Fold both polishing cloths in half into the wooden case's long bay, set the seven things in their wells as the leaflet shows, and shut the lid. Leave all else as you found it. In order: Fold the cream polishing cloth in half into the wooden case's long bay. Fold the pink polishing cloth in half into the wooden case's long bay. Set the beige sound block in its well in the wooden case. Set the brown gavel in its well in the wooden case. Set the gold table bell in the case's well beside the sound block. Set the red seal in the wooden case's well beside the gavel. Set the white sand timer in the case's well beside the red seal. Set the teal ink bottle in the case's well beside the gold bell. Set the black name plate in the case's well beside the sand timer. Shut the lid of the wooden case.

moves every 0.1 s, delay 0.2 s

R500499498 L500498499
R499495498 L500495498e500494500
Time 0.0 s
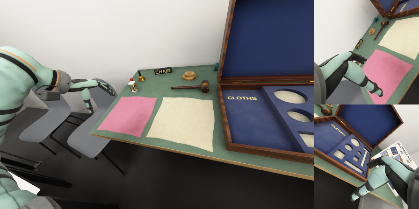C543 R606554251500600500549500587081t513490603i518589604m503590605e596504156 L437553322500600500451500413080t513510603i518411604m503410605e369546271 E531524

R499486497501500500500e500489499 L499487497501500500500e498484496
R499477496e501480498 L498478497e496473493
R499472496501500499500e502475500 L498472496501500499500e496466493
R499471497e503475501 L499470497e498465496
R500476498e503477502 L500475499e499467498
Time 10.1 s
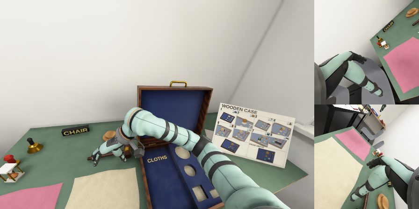C530 R469597310500600500402500482081t513490603i518589604m503590605e557584323 L377566237500600500550500414080t513510603i518411604m503410605e390549147 E469517

E521524
E549554
E574581
E583591
E572579
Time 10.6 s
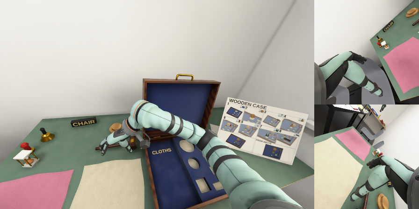C538 R479594314500600500400500494081t513490603i518589604m503590605e568581317 L378563252500600500540500408080t513510603i518411604m503410605e381546162 E476525

E546551
hold
hold
hold
hold
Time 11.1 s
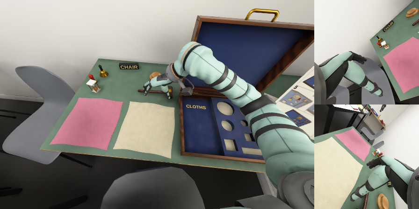C558 R504588320500600500403500522081t513490603i518589604m503590605e590575298 L390557290500600500512500401080t513510603i518411604m503410605e367540203 E493544

hold
hold
R501500499t500503501i500497501m500497500 L502506489502504499500t500497501i500503501m500503500
R500501499t500505501i500495501m500495500 L502516478503509498500t500495501i500505501m500505500
R499503499m500495500 L505528468505516497500m500505500
R498505499500499500500t500504501i500496501m500498500 L509539464506523496500t500496501i500504501m500502500
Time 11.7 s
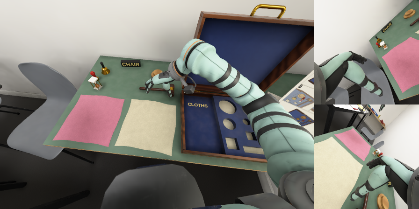C559 R504588320500600500403500523081t513492604i518586605m503587605e590575297 L390561286501600502505502400080t513508604i518414605m503413605e367547198 E493544

R498507499t500512502i500491501m500495500 L518548469506529495500t500488502i500509501m500505500
R498509500t500504501i500498500m500499500 L528552479505532494500t500496501i500502500m500501500e526563484
R499510501t500508501i500496500m500497500 L539550494504533494500t500492501i500504500m500503500e520551504
R499510501500499500500t500495499i500505499m500501500 L547544507502533495500t500505499i500495499m500499500e509536520
R498510500 L552537514501531497500e501525534
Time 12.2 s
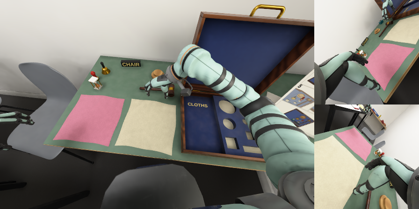C559 R503593321500600500402500522067t513501606i518579606m503582605e589578297 L403587274514599509455515412067t513499606i518421606m503418605e379581187 E493544

R498509500501499500500 L556531518500530499500e496519545
R498508500t500497499 L560524518500528501500t500503499e496515554
R498508499500499500500 L562519515500527502500e499513559
R498508499 L565514510500526503500e504512563
R498508500500499500500 L567510505501525505500e511512567
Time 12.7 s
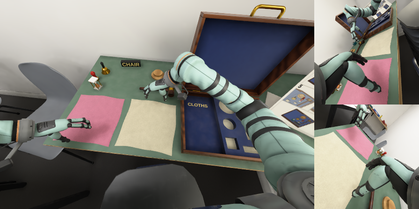C559 R501599321500600500402500520075t513496605i518583605m503583605e587582295 L434604283518598500415516449074t513504605i518417605m503417605e379591211 E493544

R498508500 L568506500501524505500e519512568
R497508500500499500500 L568504497502524505500e527511569
R497508500 L567501493503523506500e535509566
R497508499500499501500 L563500490503521506500e542507560
R498508499 L554500490503518505500e541504548
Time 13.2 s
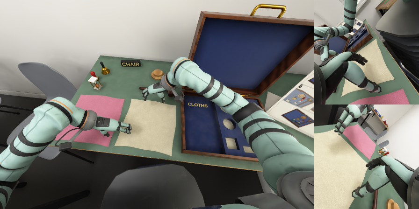C559 R499604321501600500402501519075t513496604i518583605m503583605e585585294 L470608282507600497400507494075t513504604i518417605m503417605e391597247 E493544

R498509499501499500500 L543500490502514503500e535502535
R499508499 L528501493501508502500e525502521
R499506499 L515502496501504501500
L506500497501502500500
L501499498
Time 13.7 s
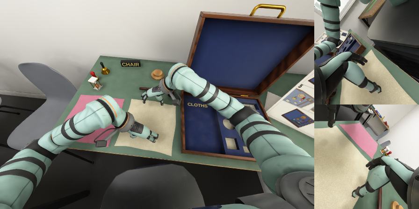C559 R498609321500600500401500517075t513496604i518583605m503583605e584589292 L490609278500600500401500517075t513504604i518417605m503417605e407599264 E493544

R500499499
R500499499 L500499500
hold
hold
R499498499 L500498499
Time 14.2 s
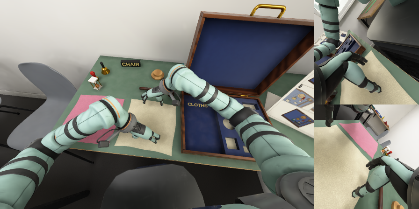C559 R498609321500600500401500517075t513496604i518583605m503583605e584589292 L491609278500600500402500517075t513504604i518417605m503417605e407599264 E493544

hold
L500498499
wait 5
R500506500 L500506500
R500513501499500500500 L499514501
R500515501 L499516501
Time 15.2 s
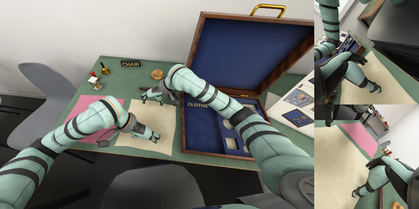C559 R498610321500600501401500517075t513496604i518583605m503583605e584590291 L491610278500600500402500517075t513504604i518417605m503417605e407599264 E493544

R500514501 L500515500
R500512499 L500513500e504510489
R500510499 L500510499
R500508499 L500508499
R500506499 L500506499
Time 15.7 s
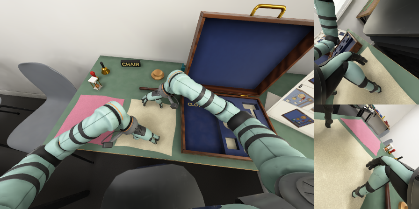C559 R498618322500600499401500517075t513496604i518583605m503583605e583594288 L490618279500600500402500517075t513504604i518417605m503417605e408604257 E493544

hold
hold
hold
Lt503485501i500509501m500513501
Rm501500501 Lt504474501i501519502m500514502
Lt504469501i502516502m499513502
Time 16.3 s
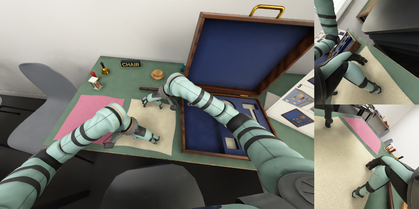C559 R497620323499600500402499517075t512495604i518583605m503583605e583595288 L490620279501600500402501517075t512505604i518417605m503417604e408605257 E493544

Lt503472501i501517501m499513502
Lt503473499i500518499m500514500
Lt504472498i500518499m500515500
Rt501500501m501500502 Lt504473497i499516498m500515500
Li499515498m500514499
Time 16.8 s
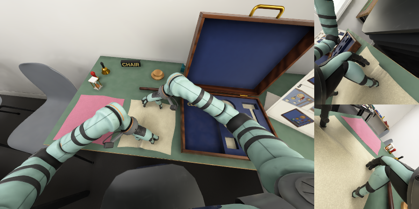C559 R497619323499600500402499517075t512495604i518583605m503583605e583595289 L490619279501600501402501518048t513490607i519434607m502426607e408605258 E493544

Li499514497m501514499
Rm501501501 Li499511497
Rt501499500i500499500 Lm501515499
Rt500503501i500496501m500499500
Rt500501499i500496500m500495499 Lm501515498
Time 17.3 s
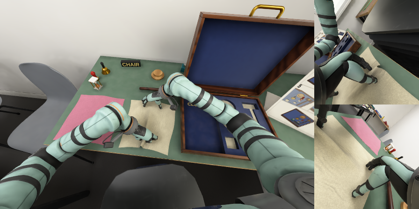C559 R497619323499600500402499517075t513496605i518583605m503582606e583595289 L490619280500600501402500518026t514482607i518456604m503431607e408605258 E493544

Rt502508500i500488501m500483500 Li500501500m501515498
Rt503520501i501481501m500487502
Rt504532500i502484501m499487502
Rt503529500i501485500m499486501
Rt503528498i500485499m500485500 Lm501514498
